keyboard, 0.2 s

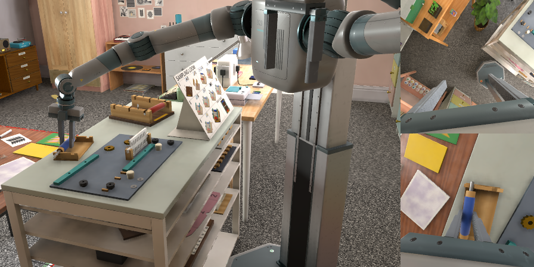R -569 667 1536, -13 99 2, 99 14 -10, 29. L 183 203 838, -1 100 0, -45 0 89, 128. Base. Camera 698, -1 38 92, 100 2 0

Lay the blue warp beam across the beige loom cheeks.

R> d1 r19 w2 q5 x29
